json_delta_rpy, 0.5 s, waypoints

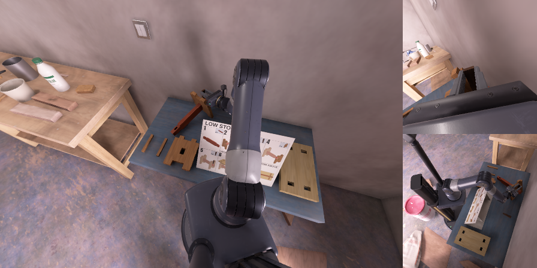R 696 -61 200, 87 48 -13, 48 -88 -1, 24. Base. Camera 10 135 806, 53 -14 -83, -25 -97 0

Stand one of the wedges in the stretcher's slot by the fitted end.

{"arm": {"position": {"x": -2.8, "y": -3.8, "z": -9.3}, "rotation": {"roll": 0.8, "pitch": -1.2, "yaw": 0.4}, "grip": 0.16}, "base": {"forward": 0.0, "left": -0.2, "turn_left": 0.0}}
